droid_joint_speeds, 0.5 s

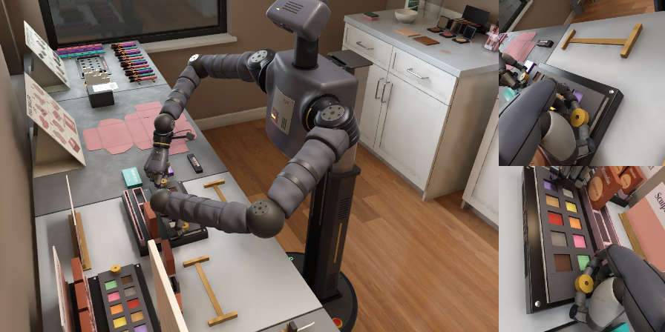R joints 62 63 -89 109 75 -35 -8, 471 -212 41, -1 0 -100, 60 80 -1, 11, tips 17 29 106, 18 65 107, 6 45 63, -10 42 57, -22 41 51. L joints 65 27 -85 80 106 -70 -79, 473 45 42, 0 0 -100, 54 84 0, 11, tips 18 -29 106, 17 -65 107, 6 -45 63, -10 -42 56, -22 -42 51. Torso joints 720. Base. Camera 726 1104 1019, -34 -75 -56, -91 41 1

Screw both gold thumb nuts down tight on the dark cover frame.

[-0.86, -0.22, 0.87, 0.39, -1.61, -1.03, 2.21, 1.00, 0.000, 0.000, 0.000, 0.000, 0.000, 0.000, 0.000, 0.000, 0.000, 0.000, 0.000, 0.000, 0.000, 0.000, 0.000, 0.19, -0.50, -0.25, -0.56, 0.05, -0.81, -1.35, 1.00, 0.000, 0.000, 0.000, 0.000, 0.000, 0.000, 0.000, 0.000, 0.000, 0.000, 0.000, 0.000, 0.000, 0.000, 0.000, -0.001, 0.000, 0.000, 0.000]
